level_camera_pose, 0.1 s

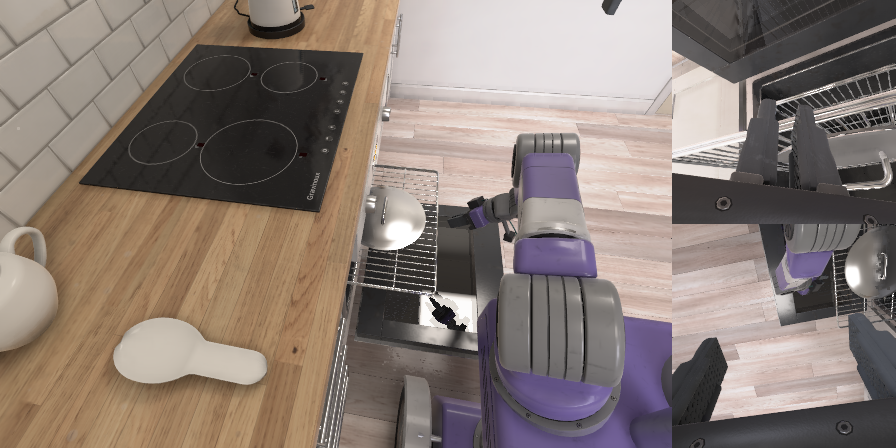R 414 215 523, 0 100 0, -98 0 18, 94. L 320 860 665, -52 77 36, -73 -19 -65, 15. Camera 1426, -3 79 61, 100 4 0
R604554381500600500402500518094 L580715416448577536427481435015

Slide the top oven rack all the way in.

L579721417448576539432491427015
